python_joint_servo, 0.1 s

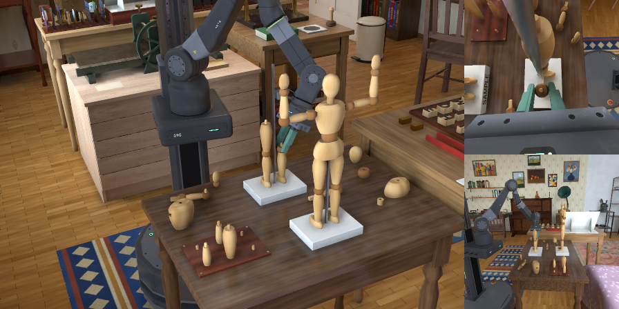R joints -45 49 93 -31 58 141, 486 205 886, 13 -48 -87, -97 -26 0, 25. Torso joints 466. Base. Camera 1894 -256 1638, -87 19 -46, 24 97 -5
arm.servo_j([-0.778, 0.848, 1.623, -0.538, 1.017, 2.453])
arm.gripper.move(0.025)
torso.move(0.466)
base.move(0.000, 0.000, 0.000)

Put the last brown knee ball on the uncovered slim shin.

arm.servo_j([-0.776, 0.853, 1.622, -0.539, 1.015, 2.453])
arm.gripper.move(0.039)
